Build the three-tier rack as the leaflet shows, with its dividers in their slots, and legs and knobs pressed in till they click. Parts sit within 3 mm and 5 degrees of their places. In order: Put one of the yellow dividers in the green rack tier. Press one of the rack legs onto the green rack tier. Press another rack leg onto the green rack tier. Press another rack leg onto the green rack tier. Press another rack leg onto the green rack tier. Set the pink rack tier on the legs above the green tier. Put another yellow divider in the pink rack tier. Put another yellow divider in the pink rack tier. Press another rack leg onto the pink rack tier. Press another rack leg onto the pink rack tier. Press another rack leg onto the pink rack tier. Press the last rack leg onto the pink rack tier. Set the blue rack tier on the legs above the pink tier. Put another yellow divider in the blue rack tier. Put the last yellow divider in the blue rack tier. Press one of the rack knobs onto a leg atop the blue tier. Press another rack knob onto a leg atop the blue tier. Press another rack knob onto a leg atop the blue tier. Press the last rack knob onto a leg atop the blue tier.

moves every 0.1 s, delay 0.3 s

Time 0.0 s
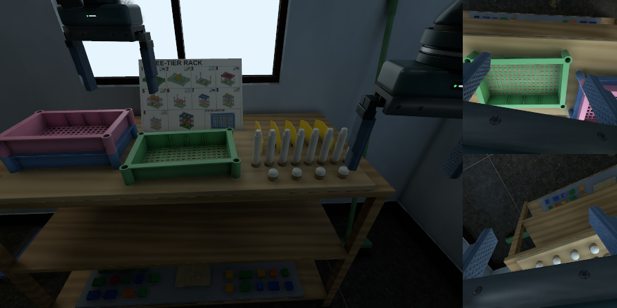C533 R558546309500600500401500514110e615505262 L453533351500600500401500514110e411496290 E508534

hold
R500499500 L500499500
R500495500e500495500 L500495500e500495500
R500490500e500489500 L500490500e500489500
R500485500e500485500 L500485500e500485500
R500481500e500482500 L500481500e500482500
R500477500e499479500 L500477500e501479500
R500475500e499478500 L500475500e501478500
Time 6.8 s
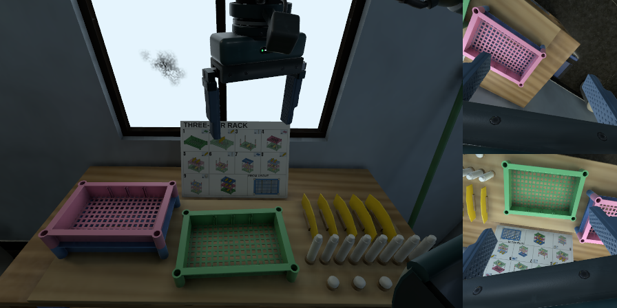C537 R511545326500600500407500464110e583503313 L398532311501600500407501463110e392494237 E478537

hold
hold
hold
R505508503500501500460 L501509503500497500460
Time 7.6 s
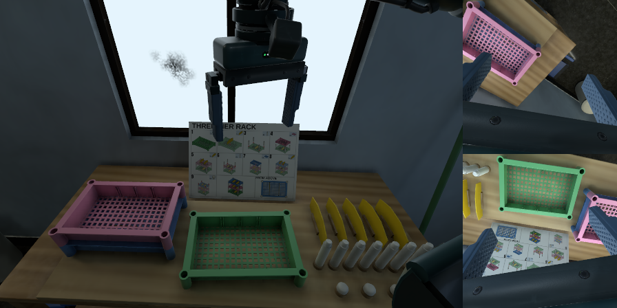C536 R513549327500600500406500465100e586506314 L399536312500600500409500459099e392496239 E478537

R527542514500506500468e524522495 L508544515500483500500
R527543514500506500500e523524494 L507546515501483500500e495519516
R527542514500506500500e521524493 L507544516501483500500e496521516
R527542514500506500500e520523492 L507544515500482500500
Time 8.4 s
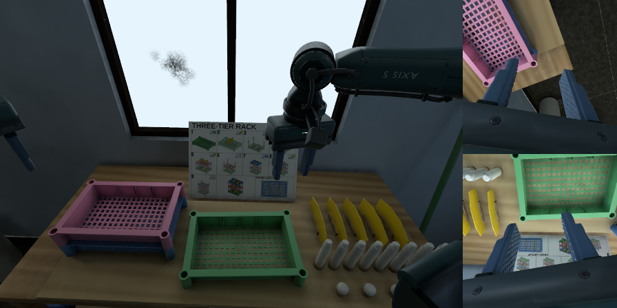C537 R536585339500600499402500482050e605526310 L405574325500600499441500419050e390509252 E478537

R527542515500506500500 L506545515500482500500e506525521
R527542514500506500500 L507545516501482500500e510521521
R527542514500506500500e507518495 L507545515501483500500
R526541514500506500500 L506543514500484500500
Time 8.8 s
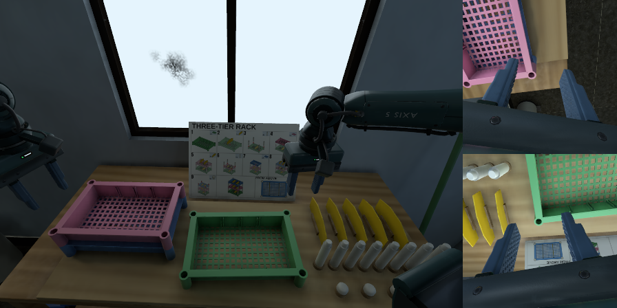C537 R548604346500600500400500492050e610534306 L408594332500600500466500406050e392520261 E478537

R523537513501506500500 L505538514500485500500e509529515
R518529510501504500500 L505530511500488500500e507526511
R512519507500503500500 L503521507501492500500
R506509504 L502510503501496500500
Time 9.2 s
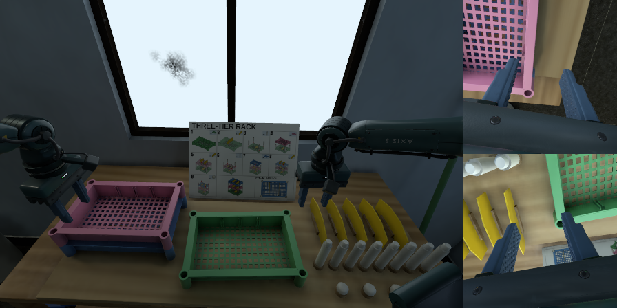C537 R560622351500600500400500501050e612540305 L410613339500600500490500400050e396531270 E478537

hold
hold
hold
hold
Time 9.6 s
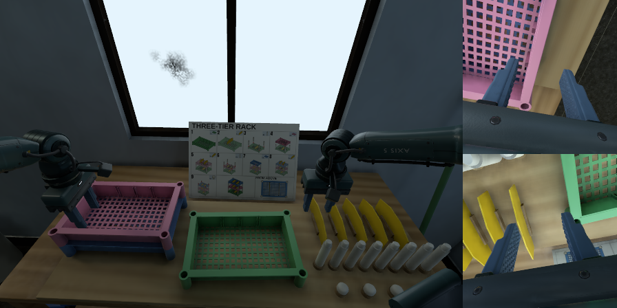C537 R563628353500600500400500503050e611541306 L412619340500600500498500400050e398536272 E478537

R505506502500500500474
R511514505
R517522507
R520528509e499512501 Le500500500
R518530508500501500500e497512503
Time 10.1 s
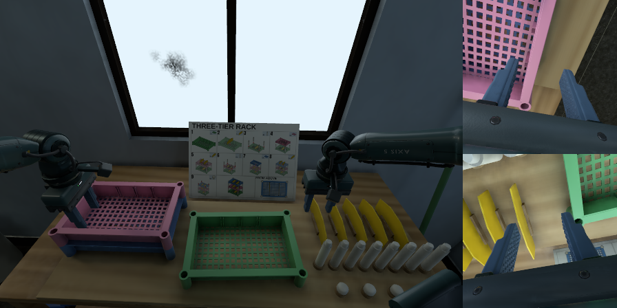C537 R566630354500600500400500503042e611542306 L412619340500600500498500400050e398536272 E478537

R514528506
R509525505
R506523503
R504523501
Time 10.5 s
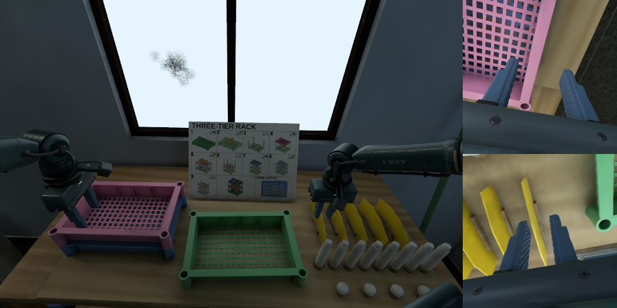C537 R573643358500600499400500504024e609546307 L411618340500600500498500400050e398535271 E478537

R502522500
R501520500
R500516501
R500510500
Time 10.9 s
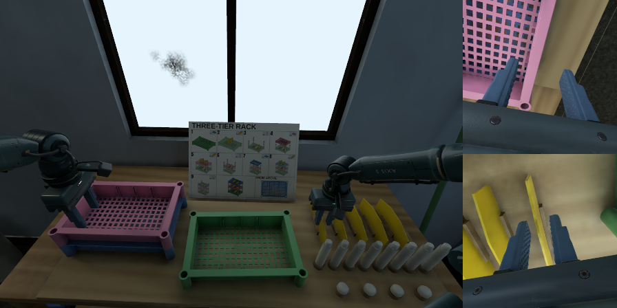C537 R575653358500600499400500504024e606550310 L411618340500600500498500400050e398535271 E478537

R500503500
hold
R500499500500500500476
hold
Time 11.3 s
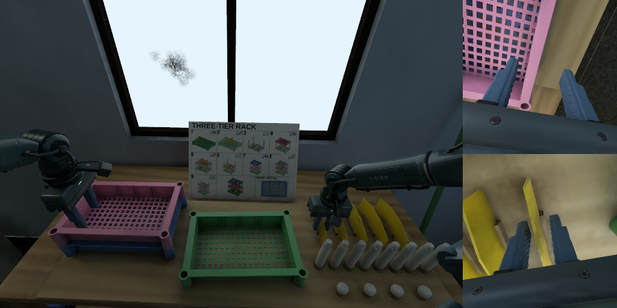C537 R575657358500600500400500504024e604552312 L411618340500600500498500400050e398535271 E478537

R500500500
hold
hold
hold
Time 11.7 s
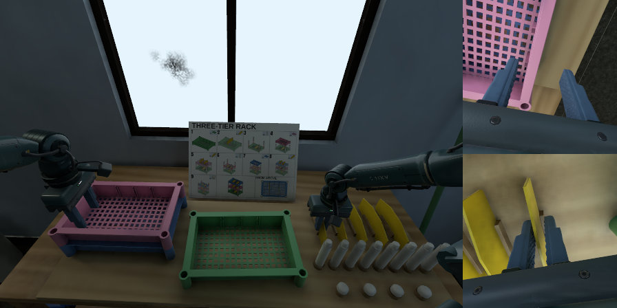C537 R576657359500600499400500504003e604552312 L411618340500600500498500400050e398535271 E478537

R499499500
R499495500
R499489500
R499480500 L499500500
R498473500
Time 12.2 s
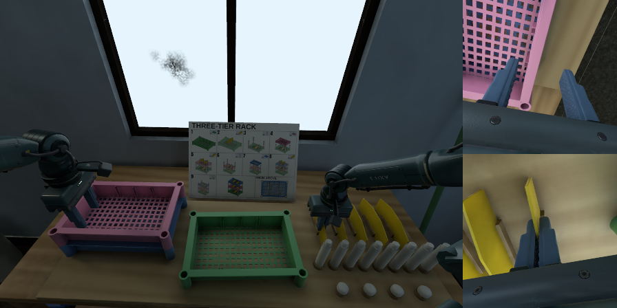C537 R576657358501600499400501504002e605552311 L411618340500600500498500400050e398535271 E478537

R495467499
R490463496
R482459493500499500500e508487493
R475458491e505487496
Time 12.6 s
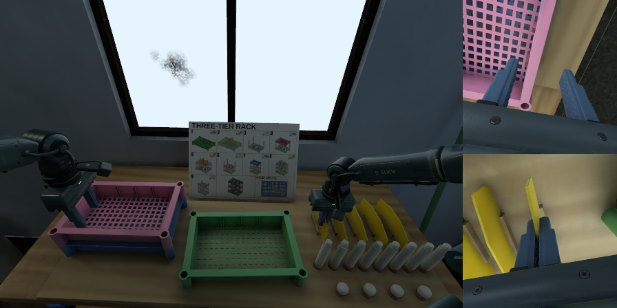C537 R574645358500600500400500504002e609548308 L411618340500600500498500400050e398535271 E478537

R467463488e500490500
R462472486500499500500e494493506
R455484484500498500500e485493515
R452497482e480496520
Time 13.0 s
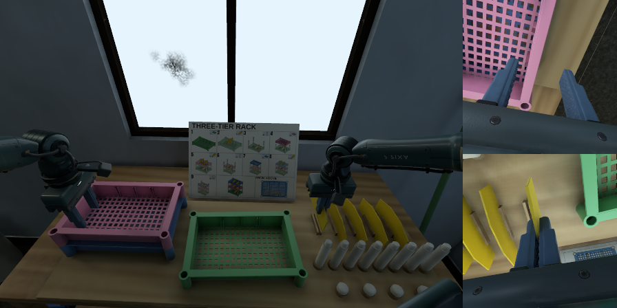C537 R566630355500600500400500504002e611543306 L411619340500600500498500400050e398536272 E478537

R451505482499499500500
R451508482499498500500
R452509482
R451509482500499501500
